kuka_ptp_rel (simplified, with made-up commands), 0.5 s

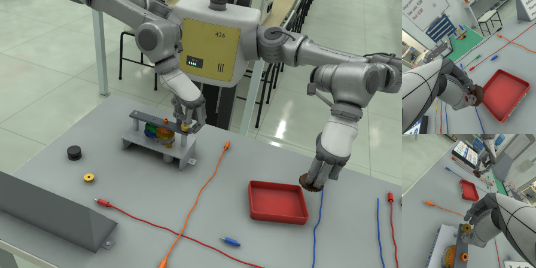R joints 112 47 -90 109 103 -42 17, 594 66 126, 1 -1 -100, 36 93 -1, 28, tips 15 28 134, 26 73 135, 7 72 135, -11 44 71. L joints 67 83 -50 108 78 -70 38, 672 404 129, 0 0 -100, -100 10 0, 9, tips 16 -36 134, 26 -63 136, 7 -61 136, -11 -46 63. Torso joints 494. Camera 1287 243 648, -78 -15 -61, -27 96 11

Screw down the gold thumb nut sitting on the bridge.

R: PTP_REL {A1 -12.20, A2 -14.73, A3 23.58, A4 -28.99, A5 22.06, A6 -40.66, A7 -67.48}
L: PTP_REL {A1 -0.07, A2 0.20, A3 0.08, A4 0.17, A5 0.09, A6 0.08, A7 0.02}
L: GRIP(0.0)
